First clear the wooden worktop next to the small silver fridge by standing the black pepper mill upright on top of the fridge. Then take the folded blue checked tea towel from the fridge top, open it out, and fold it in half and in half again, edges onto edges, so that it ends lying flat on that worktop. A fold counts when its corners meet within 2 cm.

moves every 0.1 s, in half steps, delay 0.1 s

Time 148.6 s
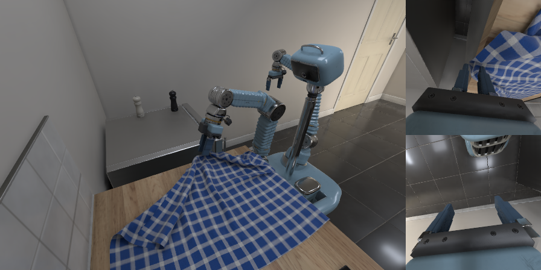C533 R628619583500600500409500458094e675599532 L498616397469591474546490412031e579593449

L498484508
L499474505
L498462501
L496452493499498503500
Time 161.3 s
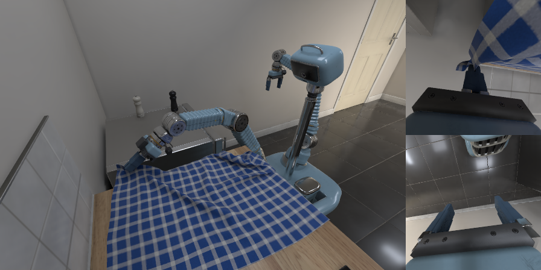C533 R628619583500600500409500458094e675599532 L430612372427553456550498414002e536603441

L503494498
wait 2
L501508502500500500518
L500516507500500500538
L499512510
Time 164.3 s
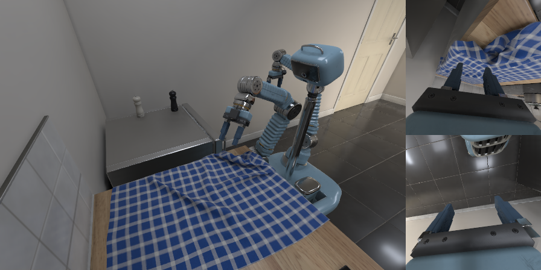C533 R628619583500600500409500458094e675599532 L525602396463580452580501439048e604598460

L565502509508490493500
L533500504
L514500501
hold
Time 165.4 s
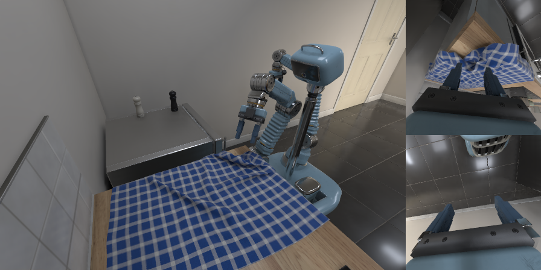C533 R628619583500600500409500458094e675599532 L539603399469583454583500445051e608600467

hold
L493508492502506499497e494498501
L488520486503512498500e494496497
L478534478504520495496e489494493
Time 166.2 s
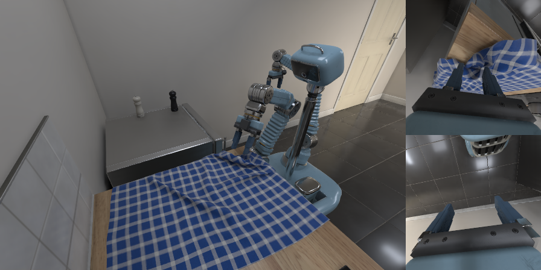C533 R628619583500600500409500458094e675599532 L533613393465586463573500431044e605599465

L496530493e503502505
L501516497500502500500e505502504
L502506499500500500490
L503500494500500500490
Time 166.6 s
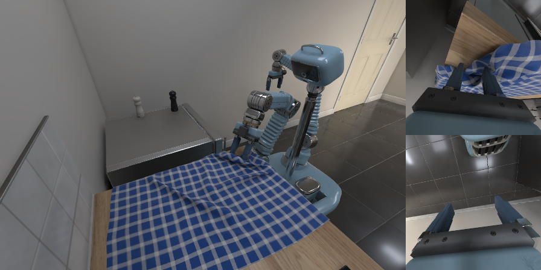C533 R628619583500600500409500458094e675599532 L532618392464586465570500429044e605599465

L506500490500500500490
L507500489502500499490
L510500490502500499490
L510500490500500500490
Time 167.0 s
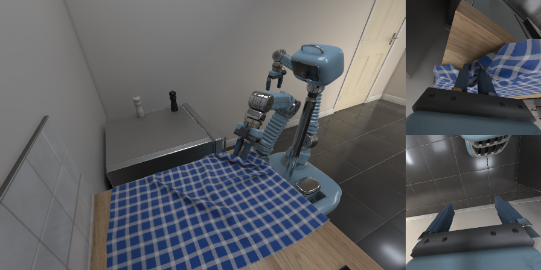C533 R628619583500600500409500458094e675599532 L534619391464587465570500429024e605598464

L509500488500500500490
L507500492500500500493
L502496496500498500493
L502482508499498503500
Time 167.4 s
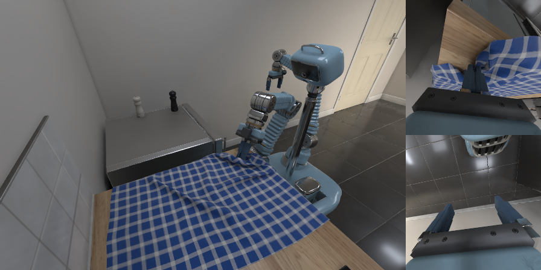C533 R628619583500600500409500458094e675599532 L535618390464586465570500428004e606599464

L505462520498496504495
L513444543496494505500
L523438563496494505500
L535458577496494505500
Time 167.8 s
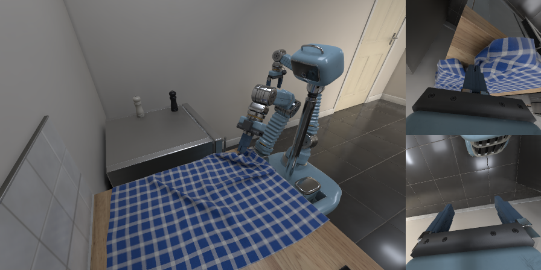C533 R628619583500600500409500458094e675599532 L536611395463585462572500431002e606599467

L543484579
L547510577500496500500
L542520568
L534524554502498499500
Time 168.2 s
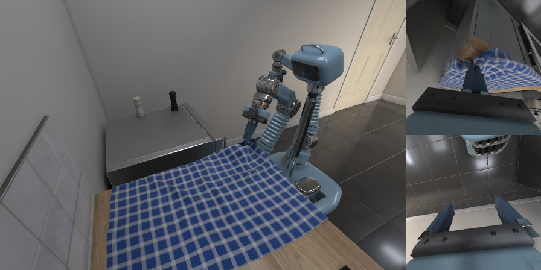C533 R628619583500600500409500458094e675599532 L545609410463583459574500433002e613604478

L524522542502498499500
L513512522
hold
hold
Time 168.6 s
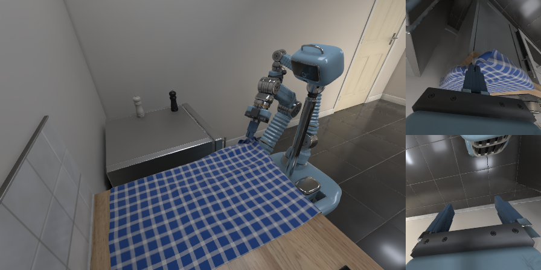C533 R628619583500600500409500458094e675599532 L549613418464584459575500434002e618610485

L501498497
hold
hold
hold
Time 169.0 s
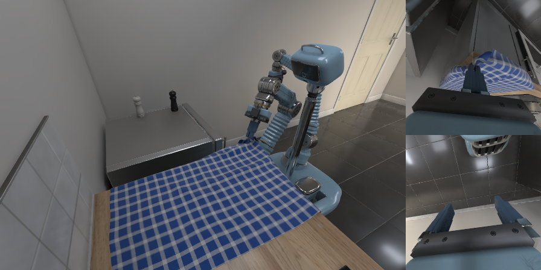C533 R628619583500600500409500458094e675599532 L549613418464584459575500434002e618610485

hold
hold
L501506502500500500523
L503512505500500500540
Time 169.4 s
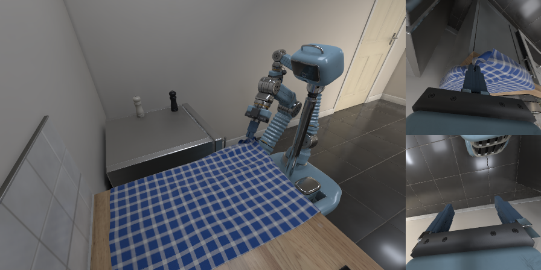C533 R628619583500600500409500458094e675599532 L549613418464584459575500434002e618610485

L502508508500500500540
L501498506500500500529
L501482506
L502472503500500500511
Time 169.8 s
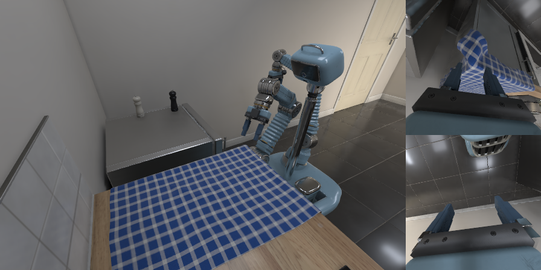C533 R628619583500600500409500458094e675599532 L549614420464584459575500434050e619611486

L501464502e482488497
L499464498502500499509
L499464498
L499470498
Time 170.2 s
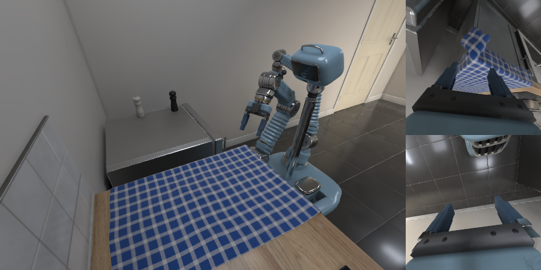C533 R628619583500600500409500458094e675599532 L549607420464584459575500434070e616609486

L499480498
hold
hold
L501498497
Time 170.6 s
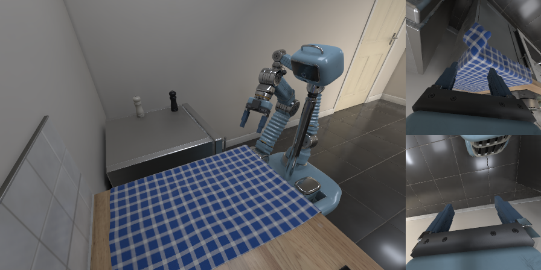C533 R628619583500600500409500458094e675599532 L549604420464584459575500434070e615607484

hold
hold
hold
hold
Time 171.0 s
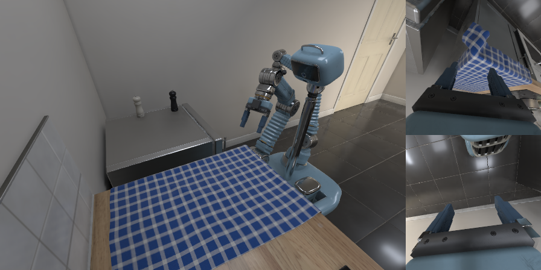C533 R628619583500600500409500458094e675599532 L549604420464584459575500434070e615607484

hold
hold
hold
hold
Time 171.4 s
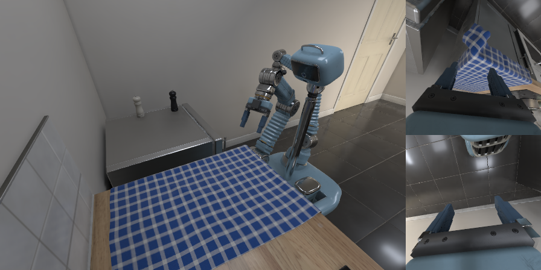C533 R628619583500600500409500458094e675599532 L549604420464584459575500434070e615607484

hold
hold
hold
hold
L495498475498498501500
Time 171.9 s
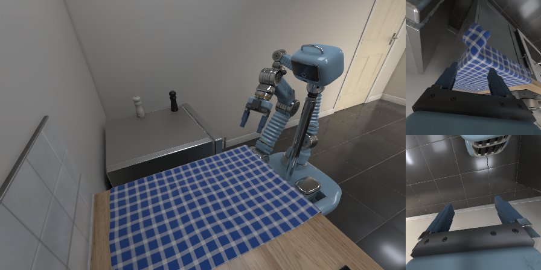C533 R628619583500600500409500458094e675599532 L549604420464584459575500434070e615607484

L490496450495498503494
L484494417493496504500
L480494394490496506496
L475494378490494506500
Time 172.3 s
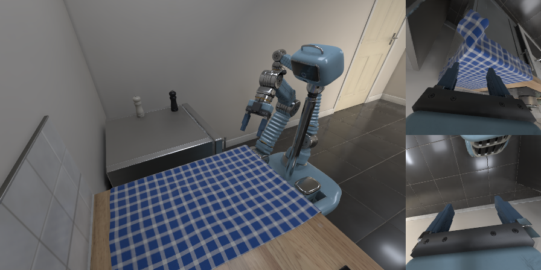C533 R628619583500600500409500458094e675599532 L547603410463582456576499435059e613606481

L474496372487494505496
L474496372489494504500
L473496370490494506496e460474440
L475498369490494506500
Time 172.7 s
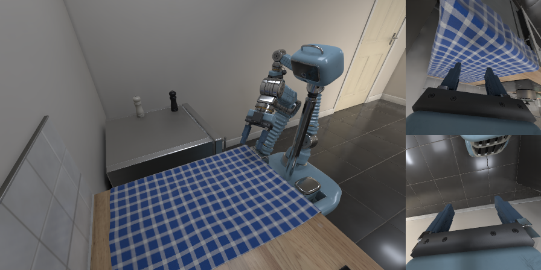C533 R628619583500600500409500458094e675599532 L542603386462577449578497438051e608600469

L475500369490494506497
L474502372491494505500
L474502372494496506497
L474504372494496506500
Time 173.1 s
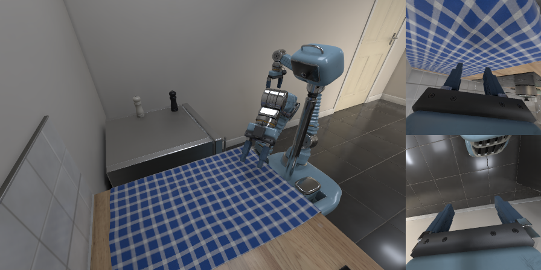C533 R628619583500600500409500458094e675599532 L537603362462573444580497441045e600596456

L474506372494496506500
L474508372496494505500
L476510375496494505495
L476510380
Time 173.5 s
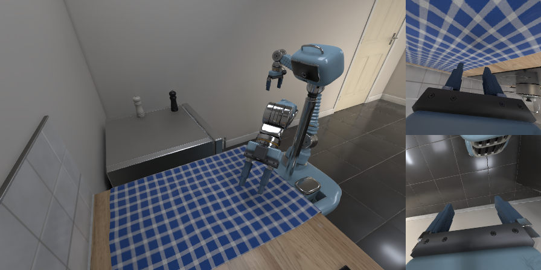C533 R628619583500600500409500458094e675599532 L532605337461571442582498443040e590596438

L479508387498496504500
L482506409
L487504434498498504500
L493500465
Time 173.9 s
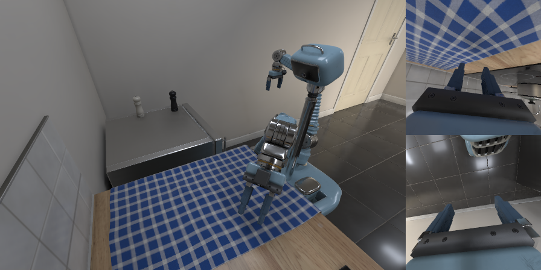C533 R628618583500600500409500458094e675599532 L528607318460570441583500444040e581602419

hold
L502498499500498500500
L502498499
hold
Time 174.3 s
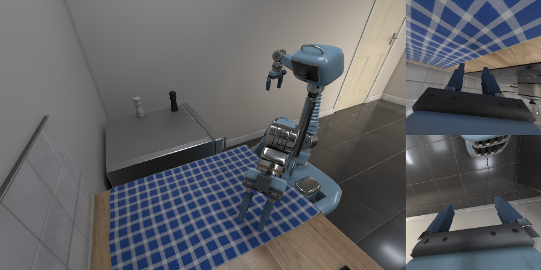C533 R628618583500600500409500458094e675599532 L528608315460569440583500445040e579604415

hold
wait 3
L502496503
hold
hold
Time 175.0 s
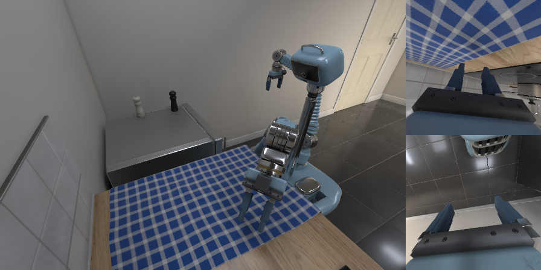C533 R628618583500600500409500458094e675599532 L528607315460569440583500445040e579604415

hold
L493510488
L487524478500500500497
L482540469
L483544471
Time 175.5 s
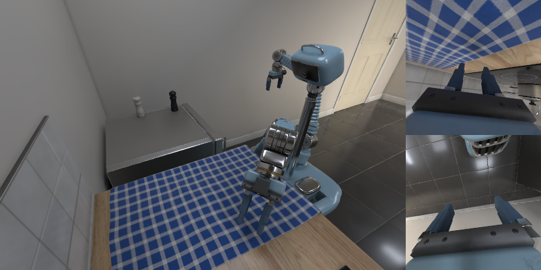C533 R628618583500600500409500458094e675599532 L527610313460570440583500445038e578605413

L488542479
L495532491
L500516500
L503504501500500500491
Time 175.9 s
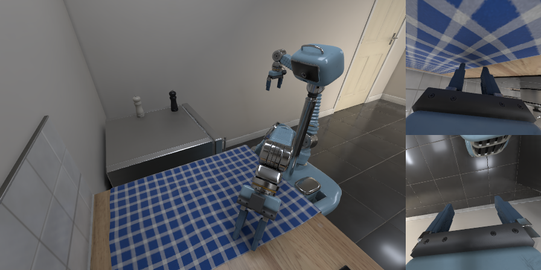C533 R628618583500600500409500458094e675599532 L524618309460570440583500445037e579606411

hold
L502504496502500499490
L504504495
L504504495500500500491
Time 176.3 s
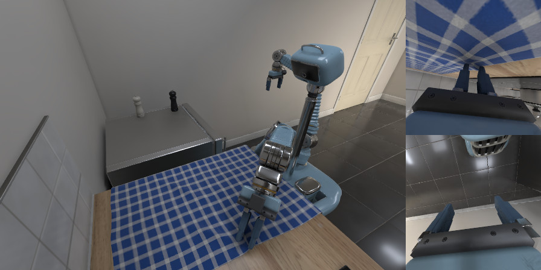C533 R628619583500600500409500458094e675599532 L524618309460569440583500445019e579606412

L504504495
L504504495502500499495
L506504494502500499495
L505504497
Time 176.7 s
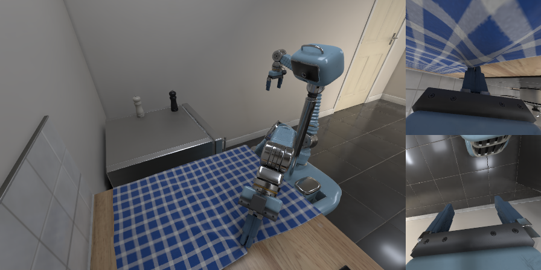C533 R628619583500600500409500458094e675599532 L525618308460569439583500445002e579607411

hold
L503502498
L502498496497498495500
L501490490492494491500
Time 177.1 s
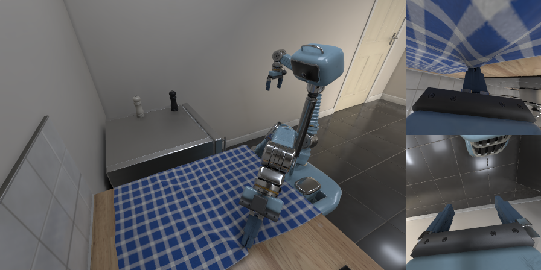C533 R628619583500600500409500458094e675599532 L525618308460569439583500445002e580606411

L499478482485490486500
L498466473477488484500
L500460461470488485500
L501458446465490488500
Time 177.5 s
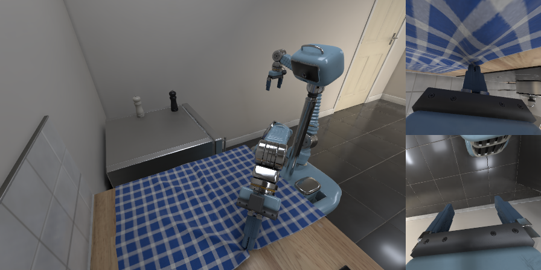C533 R628618583500600500409500458094e675599532 L525615305469566432586488450002e575606412

L504460435461492497500
L506462430460494502500
L507466429462496506500
L505470432465498507500
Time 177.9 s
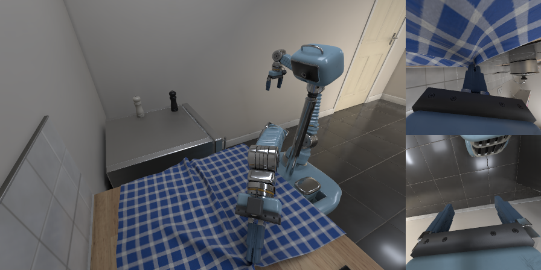C533 R628618583500600500409500458094e675599532 L526608294476549416588474459002e572606411

L506476446471498505500
L507482464479498503500
L503488482
hold
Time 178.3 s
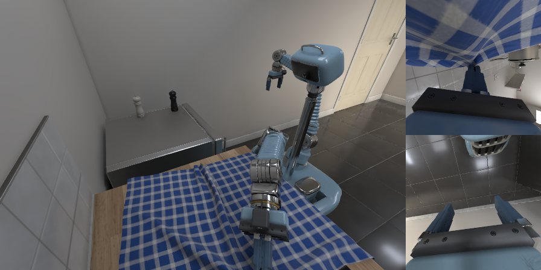C533 R628618583500600500409500458094e675599532 L526603283476531408589469466002e571609407

L502496499498500501500
hold
hold
hold
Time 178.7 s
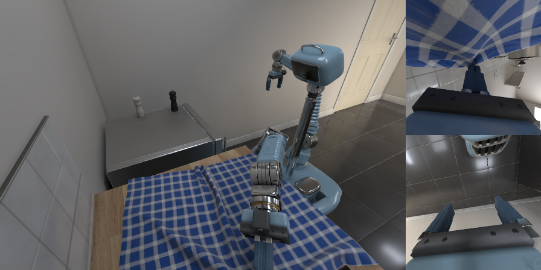C533 R628618583500600500409500458094e675599532 L526603282475529408589469467002e571610406

hold
hold
hold
hold
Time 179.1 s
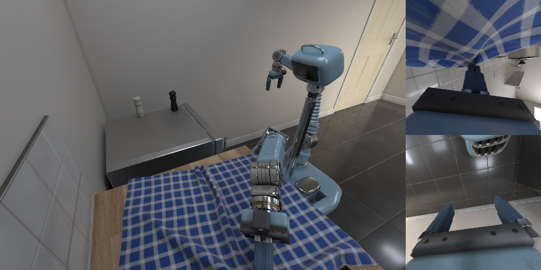C533 R628618583500600500409500458094e675599532 L526603282475529408589469467002e571610406

hold
hold
hold
hold
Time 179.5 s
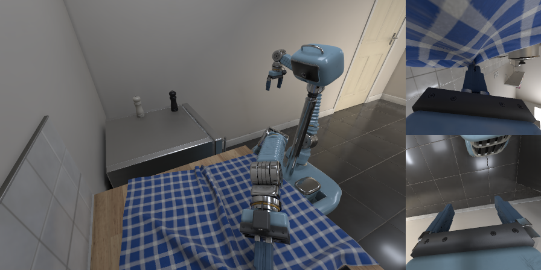C533 R628618583500600500409500458094e675599532 L526603282475529408589469467002e571610406

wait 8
L499482510495500503500
L496466521489500504500
L488444544486502508500
L482434561491504508500
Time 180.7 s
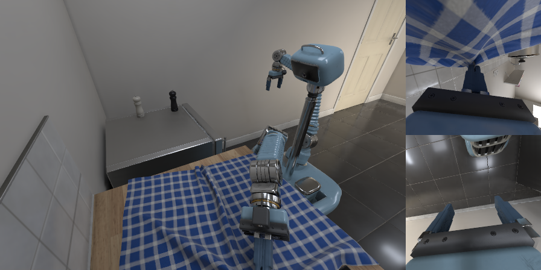C533 R628618583500600500409500458094e675599532 L526600284475526407589469468002e571608409

L475428577497508506500
L472434583505508504500
L469442590509510504500
L467450595514510504500
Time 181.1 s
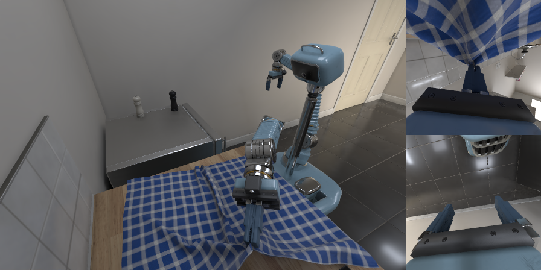C533 R628618583500600500409500458094e675599532 L522588297470521407590472465002e571601420

L468458600518510503500
L467466602522510501500
L464478606524512502500
L463490607526512501500
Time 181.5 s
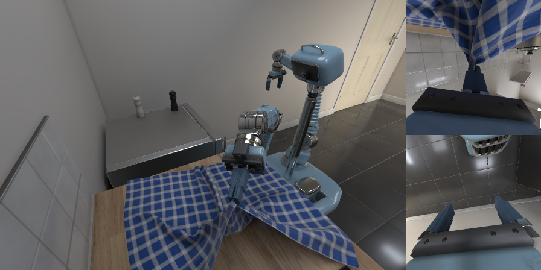C533 R628618583500600500409500458094e675599531 L515580316465530412588478457002e571597430

L463504607531512501500
L462516610536512498500
L463528607537512497500
L464538606538512494500
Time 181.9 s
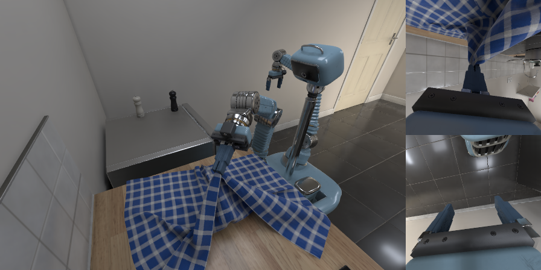C533 R628619583500600500409500458094e675599532 L508581336458546422584487448002e572595437

L466550601537510492500
L467558598539510491500
L468566592534510492500
L472570588530510492500
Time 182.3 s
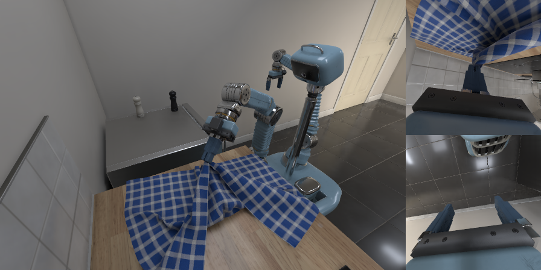C533 R628619583500600500409500458094e675599532 L500590356457565438580497441002e573594440

L477572576524508493500
L480570565519506493500
L487558545514506496500
L492544530510504497518
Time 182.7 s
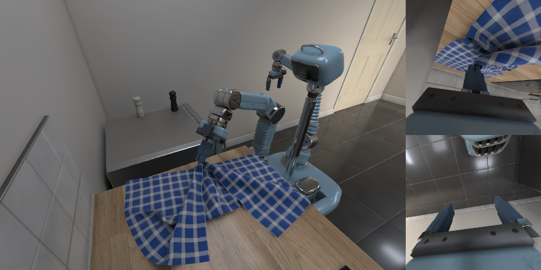C533 R628619583500600500409500458094e675599532 L495604371457576451577503437002e577594443

L496528516
L498516508502502499531
L499502503
L501494502
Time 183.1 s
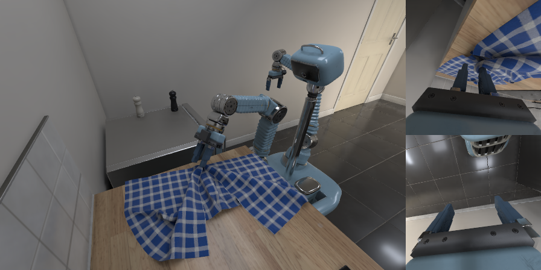C533 R628619583500600500409500458094e675599532 L494611375457578455576504435034e580594444

L499484503
L499476503
L495466503
L486462504
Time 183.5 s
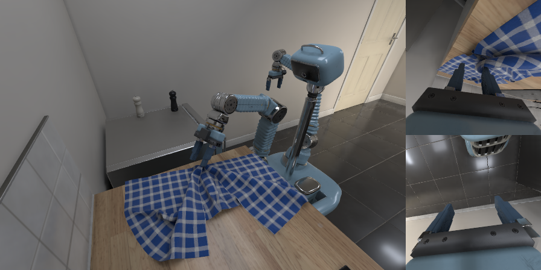C533 R628619583500600500409500458094e675599532 L493608376457578455576504435040e578594444

L461460497497506502500
L438466485492512507503
L419484468485516511500
L411504454482520513500
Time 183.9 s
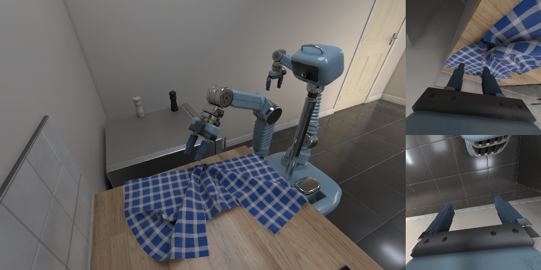C533 R628619583500600500409500458094e675599532 L487602375454577455573504432043e572594442

L411516450482522513500
L420516454484520512500
L438510464487516510500
L458506476491510508500
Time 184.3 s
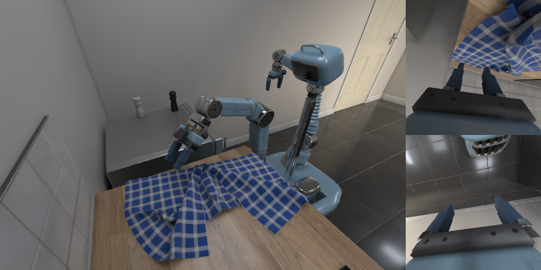C533 R628619583500600500409500458094e675599532 L470604367443568454564501423043e562596438

L479502484494506506500
hold
hold
hold
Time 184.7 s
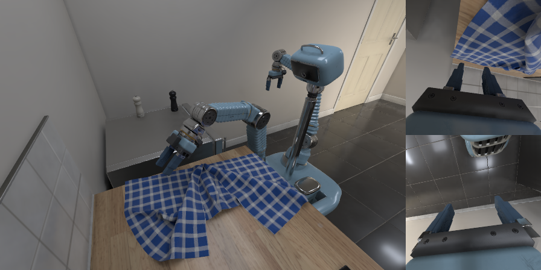C533 R628619583500600500409500458094e675599532 L464606364438564454559500420043e559596436

hold
hold
hold
L503496498
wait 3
L503498498
L506498490500496500500
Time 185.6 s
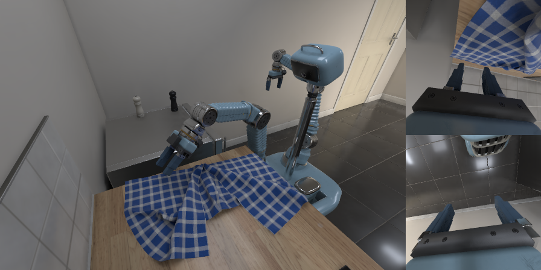C533 R628619583500600500409500458094e675599532 L464606364438564454560500420043e559596436

L514500473502490499500e482502508
L525500455502482499500e467504515
L535502436502476499500e458506515
L544502421500470500500e448510509
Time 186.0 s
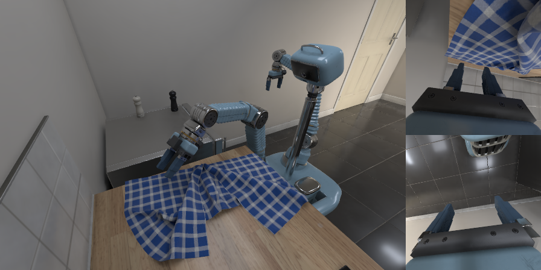C533 R628619583500600500409500458094e675599532 L466606359442565451564500423043e556597438

L555500408500466500500e441516502
L566500399498464501500
L571498394498464504500
L576496396495466503500e446530471
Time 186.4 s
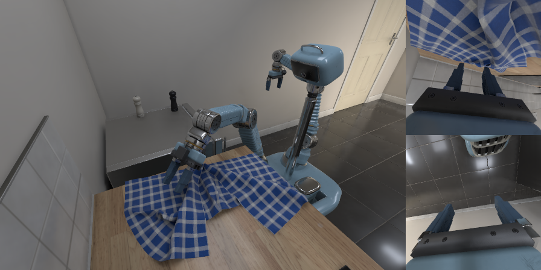C533 R628619583500600500409500458094e675599532 L476607343453565440579500439043e545600438

L576494400495468503500
L575494410494472501500
L566496427494478501500
L552494447494484501500
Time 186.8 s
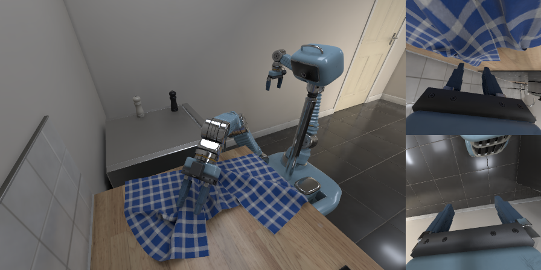C533 R628618583500600500409500458094e675599532 L490607324466563430590500457043e536606431

L536494466
L517496486498496501500
hold
L503496501
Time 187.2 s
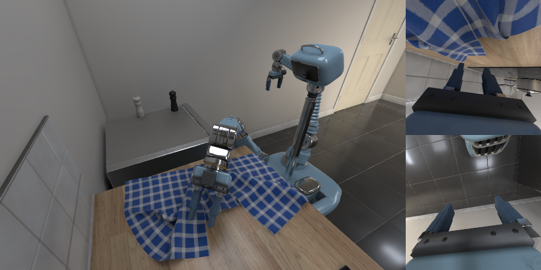C533 R628618583500600500409500458094e675599532 L497607316471561426593500463043e535608427

hold
hold
L499510487497502502496
L494524473495506503491
